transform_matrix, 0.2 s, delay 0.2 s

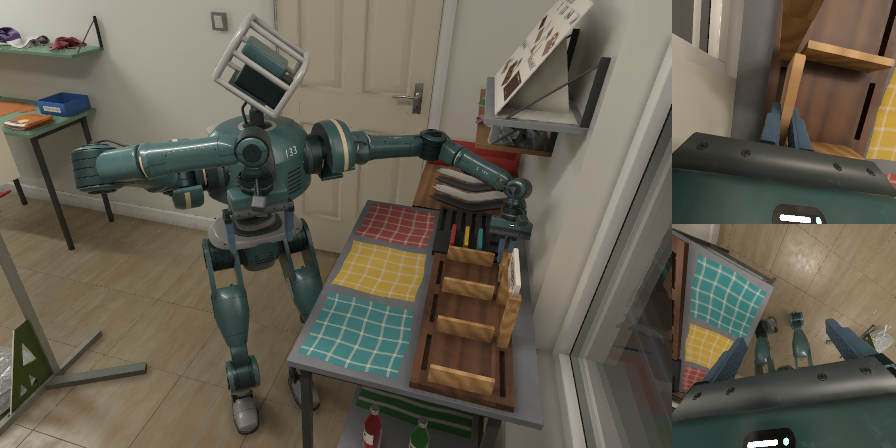R 403 -105 1101, 0 0 -100, 0 -100 0, 110. L 408 606 856, 26 -24 -94, -69 -73 -1, 11. Base. Camera 1184 -295 1629, -77 36 -52, 41 91 2
right matrix: 1.000 0.000 0.000 0.403 0.000 -1.000 0.000 -0.105 0.000 0.000 -1.000 1.101; gripper: 0.110
left matrix: 0.679 -0.687 0.260 0.408 -0.644 -0.727 -0.238 0.606 0.353 -0.006 -0.936 0.856; gripper: 0.011
base: 0.000 0.000 0.000

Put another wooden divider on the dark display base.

left matrix: 0.706 -0.654 0.270 0.419 -0.614 -0.756 -0.227 0.607 0.353 -0.006 -0.936 0.827; gripper: 0.000
